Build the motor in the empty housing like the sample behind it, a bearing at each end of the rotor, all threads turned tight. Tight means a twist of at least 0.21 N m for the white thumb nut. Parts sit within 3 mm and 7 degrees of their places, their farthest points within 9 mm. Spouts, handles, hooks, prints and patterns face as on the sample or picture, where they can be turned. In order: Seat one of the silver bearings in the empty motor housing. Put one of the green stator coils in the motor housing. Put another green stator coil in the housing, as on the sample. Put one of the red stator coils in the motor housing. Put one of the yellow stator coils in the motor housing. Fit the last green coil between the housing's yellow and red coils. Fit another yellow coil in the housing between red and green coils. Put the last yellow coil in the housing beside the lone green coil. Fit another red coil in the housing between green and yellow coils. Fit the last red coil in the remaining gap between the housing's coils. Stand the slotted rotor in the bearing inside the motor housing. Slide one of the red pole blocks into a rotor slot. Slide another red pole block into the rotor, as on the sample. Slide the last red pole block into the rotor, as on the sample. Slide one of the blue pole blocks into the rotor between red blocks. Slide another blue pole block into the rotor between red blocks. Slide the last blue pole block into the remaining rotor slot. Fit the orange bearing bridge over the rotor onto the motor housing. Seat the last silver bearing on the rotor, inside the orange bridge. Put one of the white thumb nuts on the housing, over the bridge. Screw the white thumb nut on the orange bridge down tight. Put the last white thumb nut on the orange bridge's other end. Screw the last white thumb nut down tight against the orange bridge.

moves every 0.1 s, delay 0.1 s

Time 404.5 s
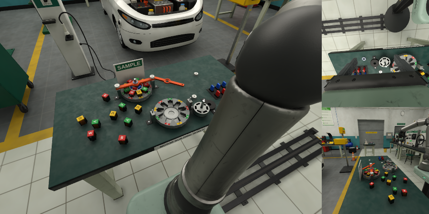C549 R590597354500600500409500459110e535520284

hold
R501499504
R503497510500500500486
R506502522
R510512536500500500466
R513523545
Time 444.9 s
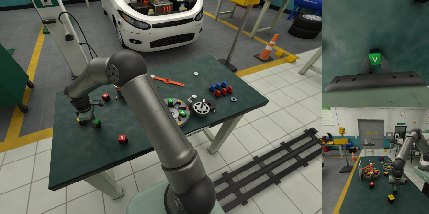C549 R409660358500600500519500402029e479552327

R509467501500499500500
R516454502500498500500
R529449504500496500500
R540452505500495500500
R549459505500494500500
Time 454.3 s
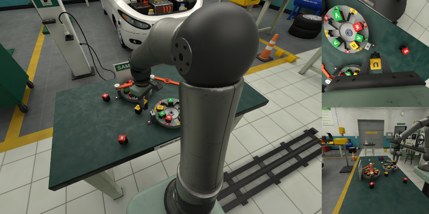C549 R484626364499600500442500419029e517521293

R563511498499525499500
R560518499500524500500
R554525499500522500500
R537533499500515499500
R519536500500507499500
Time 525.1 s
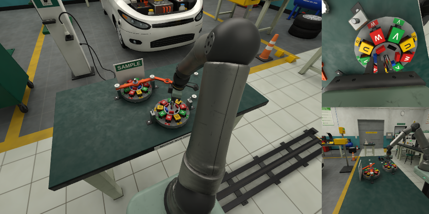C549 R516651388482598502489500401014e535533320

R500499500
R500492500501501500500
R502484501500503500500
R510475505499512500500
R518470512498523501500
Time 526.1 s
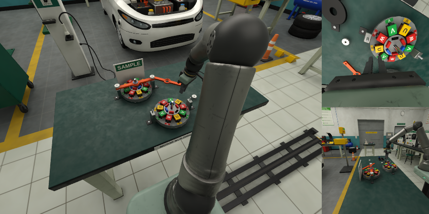C549 R531634397483598509430494429014e535530314

R529493517497536504500
R529495517497536504500
R528496517497536505500
R528496517497536506500
R529498516497536506503
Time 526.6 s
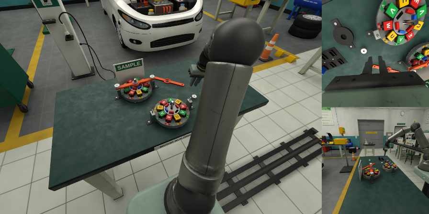C549 R547631407482597515402483491017e537533319

R529498516497536506500
R529499516497536506500
R529500517497535507500
R529501517498535508503
R529501517498536508500
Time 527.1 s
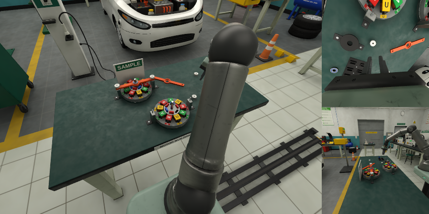C549 R563630416482596521422473556023e540538326

R529501517497536509500
R528503517497535509500
R529504516497535510500
R529504516497535510500
R529505517497535510504
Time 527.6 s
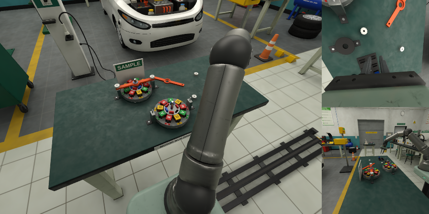C549 R579631425482594528481469593023e545547335

R528507517498535511500
R529508516498535512500
R530509516497534512500
R529511517497534512500
R529514517497535513500
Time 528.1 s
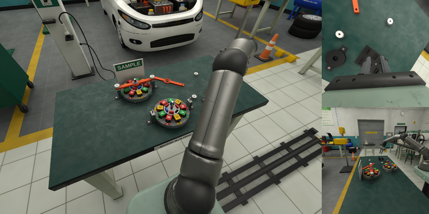C549 R595636434482592534548478585027e552559343

R528517517498534513500
R527524516498532513500
R524528514498528512500
R516526509499518508500
R506519504500508503500
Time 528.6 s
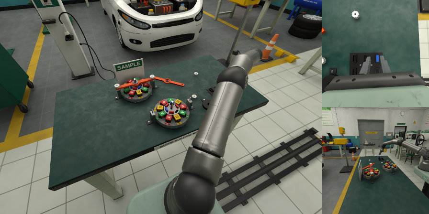C549 R609648443482590539590499544027e563579350

R501509501
R500503500500501500500
hold
R500500500
R500501500
R500505500
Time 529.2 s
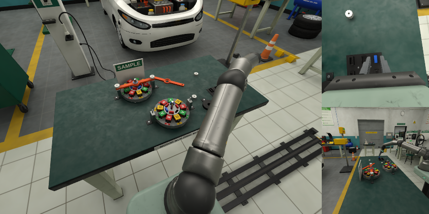C549 R610652443483590540592500540027e565583350

R500509499
R500511499
R500510500
R501507500
R501503500500500500473
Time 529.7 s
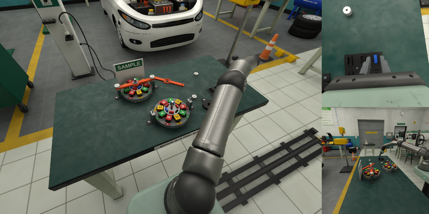C549 R610656443482590540592500540027e565584351

hold
hold
hold
R499499500
R499493500
R500484500500499500500
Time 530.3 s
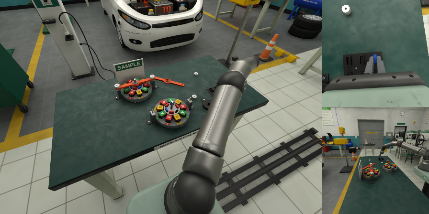C549 R610657443482590540592500540009e565584351

R499473499500498499500
R495464496499497499500
R483457487498490497500
R471456478496482494500
R461461471495475492500
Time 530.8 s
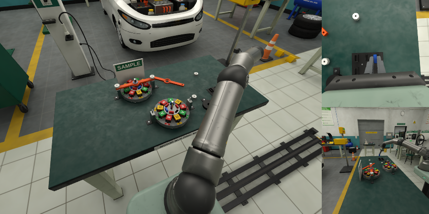C549 R607641440482591538588498547009e561575348

R456470467494470492500
R452477463494468493500
R450482462494467495500
R449487461494465496500
R450491462494465497500
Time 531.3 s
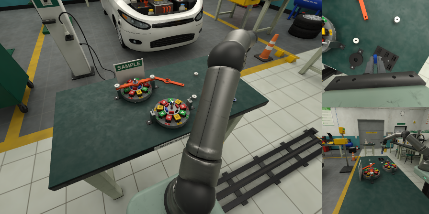C549 R583625422479596518550494586009e545551339

R450493462494465499500
R450496461494465501500
R450499461494465503500
R449502462495465504500
R449505462495465506500
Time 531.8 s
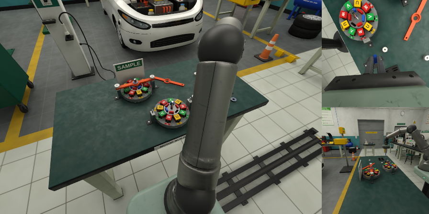C549 R556622401476597494486503599009e533537326

R449508462495466507500
R450515463496467509500
R453522464496469510500
R464529472496476509500
R475534482498483506500
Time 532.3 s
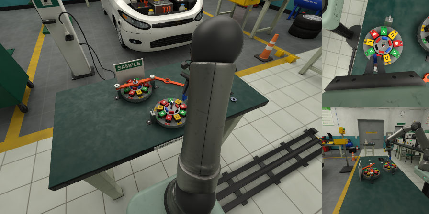C549 R529628380474592471430503571009e527532319

R487530491499491503500
R496520497
R500509500
hold
R500500500
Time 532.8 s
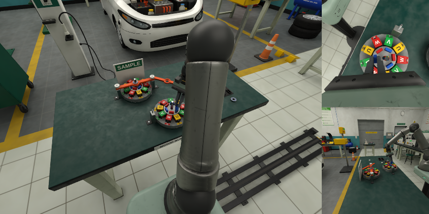C549 R522641375475590464419500559009e526535324

hold
hold
R501505500
R501511500500500501500
R500514500
R500515500
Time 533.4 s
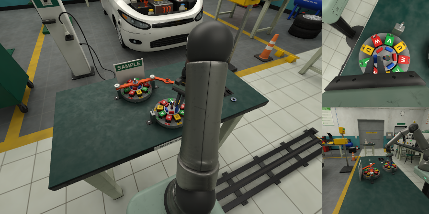C549 R522645375474590465419500559009e526536325

R500516500
R500515500
R500509500
hold
hold
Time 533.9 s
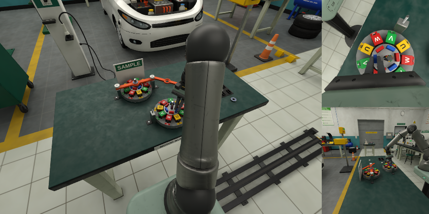C549 R522650375474590464419500559009e526539329

hold
R500501500500500500510
R500500500500500500505
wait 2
R500499500
R500493500
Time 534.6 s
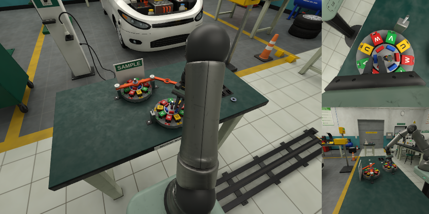C549 R522650375473590464419500559014e526539329

R500483500
R500471500
R500463503501502499500
R498465516501507498500
R496472532501514497511
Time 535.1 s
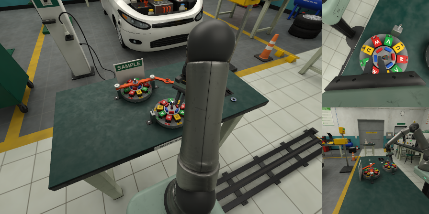C549 R522639376474590465420500560014e526534322

R494482550502522496500
R492489561503528496516
R491497566503530497500
R492504566503531498513
R492509566502531499500
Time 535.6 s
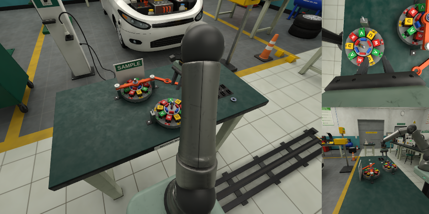C549 R519629403469593481452501588038e524540331

R491513566502531501513
R491519565502531502500
R493523563502530503505
R493531560502527504500
R494538554501524505500
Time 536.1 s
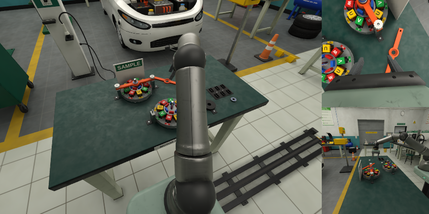C549 R514637438463593503507499600069e522561349

R495543542501520505500
R497545529501514504500
R499535516501507502500
R500524507501503501500
R500511502
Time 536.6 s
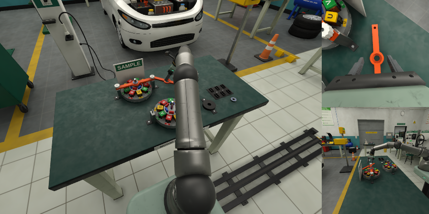C549 R511658458459590516537501593069e524585361

hold
hold
hold
R500505499
R500510499
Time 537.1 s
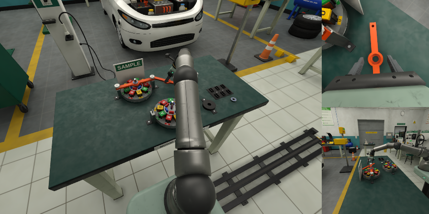C549 R511660458459590517538500592069e524586361

R500512500
R500511500
R500507500
R500503500500500500460
R501501500500500500460
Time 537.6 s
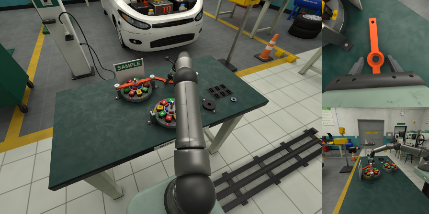C549 R511666458459590517538500592069e524588362

R501500500500500500460
R500500500500500499490
R500499500500500499490
R500492500500500500490
R500481498
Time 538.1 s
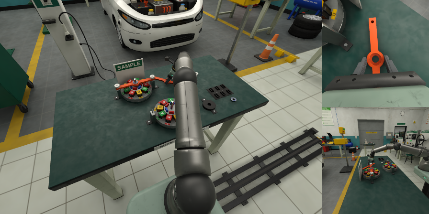C549 R511666458460590517538500592051e524588362

R500464493500498500500
R500450487500496499500
R501444476500493499500
R502445465499490499500
R502451455499487499500
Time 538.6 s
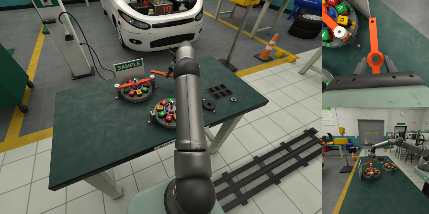C549 R512645452460590515533499595051e523572356

R502459447499484498500
R502467441499482499500
R503474437499481499500
R504482434499480500500
R503489432499479500500
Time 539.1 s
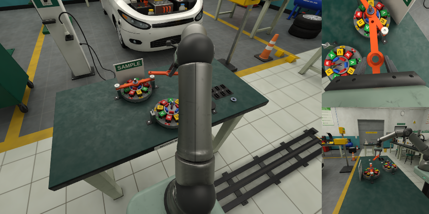C549 R513624423459591502503499600051e523545336

R503499432498479501500
R503508433498480502500
R503521442499483502500
R503530454499486502500
R502529473499491501500
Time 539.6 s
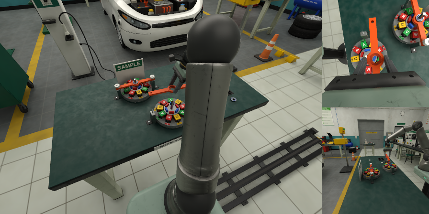C549 R515626387459590486467499594051e525530317

R501520489
R500511497
hold
hold
hold
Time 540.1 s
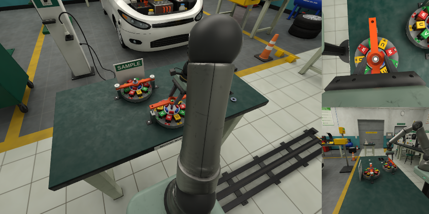C549 R515635380460590483460500592051e525531317

R500503500
R500507500500500499500
R499508500501499498500
R499508500
R500509500
R501511500
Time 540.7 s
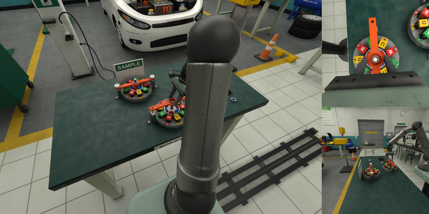C549 R515639380462591483459500591051e525531318

R500512500
R500512500
R500512500
R500510500
R500505500
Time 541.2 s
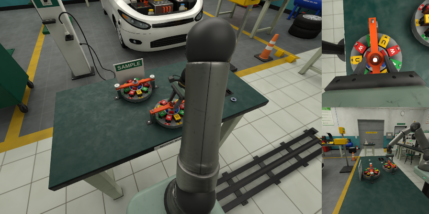C549 R515646380462591483459500591051e525534322

R500502500
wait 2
R500501500
R500501500500500499510
R500500500500500499508
R500499500
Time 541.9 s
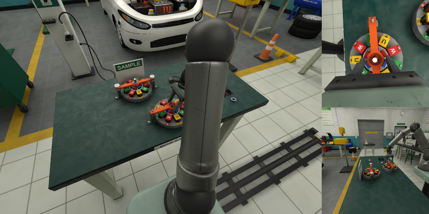C549 R515647380462591483459500591061e525534322

R500492500
R504484501
R519479505501500498500
R537478511502500496500
R551482515502500495500
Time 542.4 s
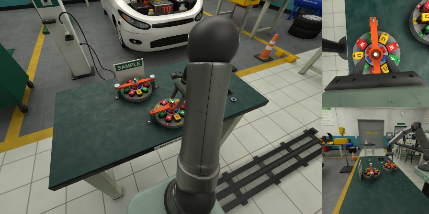C549 R521639381464592484459500591059e525532320

R561488518503500494497
R565495519503500493500
R565499519503500492500
R565502519503500492500
R565505519503500493500
